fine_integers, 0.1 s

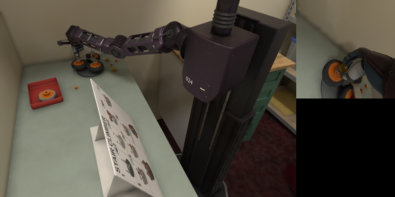R 270 -756 106, 1 1 -100, -36 -93 -1, 22, tips 10 22 104, 20 57 105, 5 57 105, -8 33 50, -18 34 46. Base. Camera 629 372 746, -47 -60 -65, -80 61 2
26967,-75613,10558,-30807,5687,-59,2219,993,2191,10409,2035,5659,10515,493,5682,10477,-844,3348,5022,-1839,3379,4556,0,0,0

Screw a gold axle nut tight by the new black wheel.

26870,-75584,10563,-31259,-1797,-25,2843,1096,1859,10404,2030,6032,10511,497,5910,10456,-849,3358,5058,-1771,3338,4544,5,-6,-1
